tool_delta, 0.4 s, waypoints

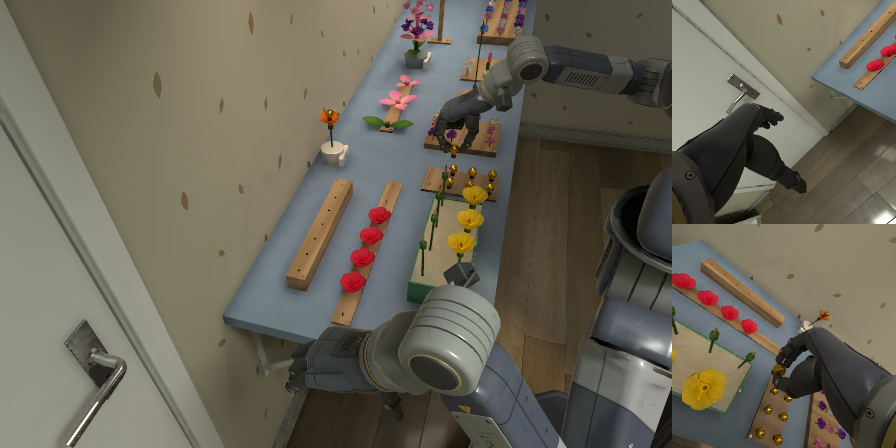R 220 674 947, 0 100 0, -95 0 32, 18, tips 15 30 125, 24 63 126, 6 63 125, -10 40 64, -22 39 58. L -17 569 315, 0 100 0, 84 0 -54, 96, tips 15 12 123, 21 -106 124, 4 -106 125, -13 -107 122, -28 -104 102. Base. Camera 872, -4 69 73, 100 6 0

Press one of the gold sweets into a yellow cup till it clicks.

R569452497501500500496t500503499i500499500m500499499r500500500l500500500 L500500500500500500500
